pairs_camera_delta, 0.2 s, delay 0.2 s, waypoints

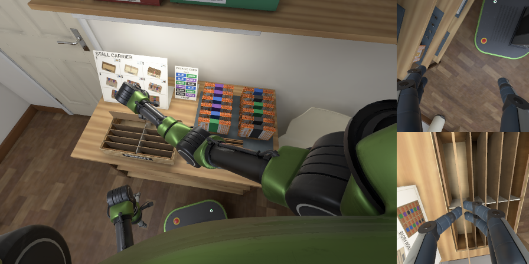R -259 -83 892, -2 53 85, -17 83 -53, 0, tips 0 -8 145, 12 7 147, -12 8 146. L -278 375 840, -6 32 95, 35 90 -28, 126, tips 0 75 145, 12 -74 147, -12 -74 147. Base. Head -15 62. Camera 904, 0 -47 -89

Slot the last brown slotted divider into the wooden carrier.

R: position x=+0 y=+10 z=+19 rotation rx=-0.1 ry=+0.0 rz=+0.3 grip=+1 thumb thumb_x=+0 thumb_y=+8 thumb_z=-3 index index_x=+0 index_y=-8 index_z=-3 middle middle_x=+0 middle_y=-6 middle_z=-3 | L: position x=+0 y=+0 z=+0 rotation rx=+0.2 ry=-0.2 rz=+0.1 | base forward=+0 left=+0 turn_left=+0.0 | head pan=+0.2 tilt=-0.1
